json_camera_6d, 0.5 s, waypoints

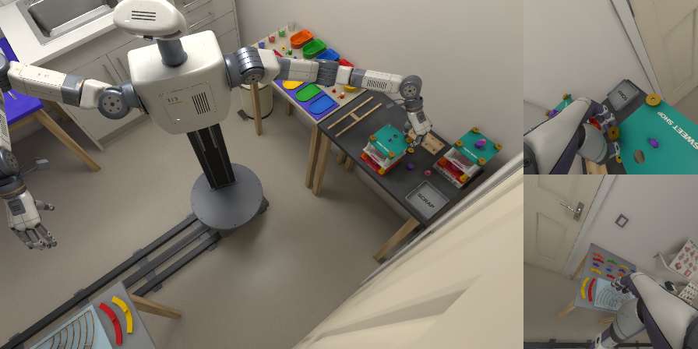R -620 150 949, 6 47 88, 30 83 -46, 96, tips 15 -12 123, 21 106 124, 4 106 125, -13 107 122, -28 104 102. L 593 -140 1294, 6 47 88, -51 -75 43, 22, tips 15 -27 124, 24 -66 126, 6 -62 125, -10 -42 56, -22 -42 51. Base. Camera 1276, -6 -47 -88
{"right": {"position": [-0.620, 0.150, 0.949], "rotation": [0.951, -0.294, 0.092, 0.303, 0.834, -0.461], "gripper": 0.096, "thumb": [0.015, -0.012, 0.123], "index": [0.021, 0.106, 0.124], "middle": [0.004, 0.106, 0.125], "ring": [-0.013, 0.107, 0.122], "little": [-0.028, 0.104, 0.102]}, "left": {"position": [0.593, -0.140, 1.294], "rotation": [-0.859, 0.474, -0.195, -0.509, -0.746, 0.430], "gripper": 0.022, "thumb": [0.015, -0.027, 0.124], "index": [0.024, -0.066, 0.126], "middle": [0.006, -0.062, 0.125], "ring": [-0.010, -0.042, 0.056], "little": [-0.022, -0.042, 0.051]}, "base": [0.000, 0.000, 0.000]}

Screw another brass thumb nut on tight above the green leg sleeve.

{"right": {"position": [-0.621, 0.150, 0.950], "rotation": [0.951, -0.294, 0.092, 0.303, 0.834, -0.461], "gripper": 0.096, "thumb": [0.015, -0.012, 0.123], "index": [0.021, 0.106, 0.124], "middle": [0.004, 0.106, 0.125], "ring": [-0.013, 0.107, 0.122], "little": [-0.028, 0.104, 0.102]}, "left": {"position": [0.591, -0.141, 1.294], "rotation": [-0.111, 0.880, -0.462, -0.992, -0.074, 0.098], "gripper": 0.033, "thumb": [0.015, -0.023, 0.124], "index": [0.024, -0.070, 0.125], "middle": [0.006, -0.071, 0.125], "ring": [-0.010, -0.041, 0.063], "little": [-0.021, -0.040, 0.058]}, "base": [0.000, 0.000, 0.000]}
